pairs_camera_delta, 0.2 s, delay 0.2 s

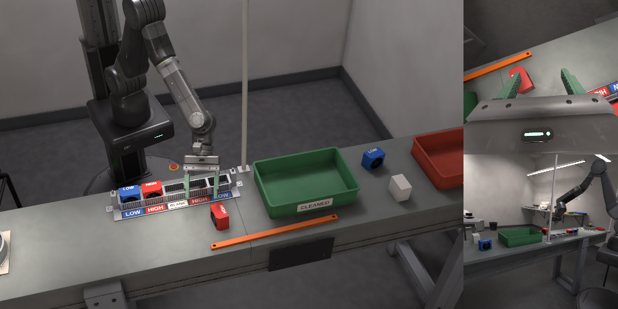R -93 123 1658, -2 100 0, -100 -2 3, 76. Base. Camera 2097, -1 -72 -69

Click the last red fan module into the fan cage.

position x=+50 y=+28 z=-1 rotation rx=-2.5 ry=-15.4 rz=-15.4
